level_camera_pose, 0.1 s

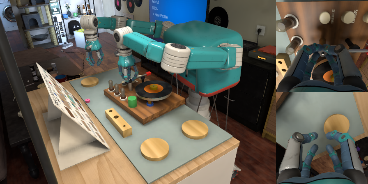R -255 446 1137, 0 100 0, -67 0 74, 30, tips 0 -21 123, 21 0 123, 0 22 123, -22 0 123. L -75 479 985, 2 100 0, 16 -1 99, 11, tips 0 9 122, 7 0 123, 0 -16 121, -20 0 122. Base. Camera 584, -3 49 87, 100 6 0
R436611534500600500433500574030t500500500i500500500m500500500r500500500 L481620496502600500516499599011t500500500i500500500m500500500r500500500 B500500500

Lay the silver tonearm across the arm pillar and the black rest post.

Rm500499501 L481620496502600500516499599000t499495498i492498496m498510495r512498494
